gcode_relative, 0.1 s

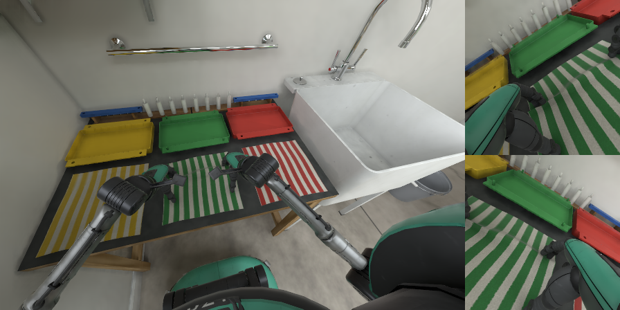R 434 -97 15, 3 17 -99, 100 -1 3, 93, tips 15 -8 124, 24 98 126, 6 100 125, -10 40 66, -22 39 59. L 431 96 16, 1 -16 -99, -100 1 -2, 73, tips 15 -3 127, 23 -89 127, 7 -93 126, -10 -40 60, -21 -40 55. Base. Head -14 42. Camera 155 -20 501, 59 -18 -79, -24 -97 4

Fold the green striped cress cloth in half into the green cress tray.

T1 G91 G1 X0.0 Y0.0 Z0.0 A0.0 B0.0 C0.0 S52.9
T1 M100 (thumb) 0.9 13.3 -0.9
T1 M100 (index) -1.0 -6.9 0.8
T1 M100 (middle) 0.0 -6.7 -0.2
T1 M100 (ring) 0.0 0.0 -1.0
T2 G91 G1 X0.0 Y0.0 Z0.0 A0.0 B0.0 C0.0 S60.7
T2 M100 (thumb) 0.0 3.0 -1.0
T2 M100 (index) 0.0 -1.2 -1.0
T2 M100 (middle) 0.9 -1.6 -1.2
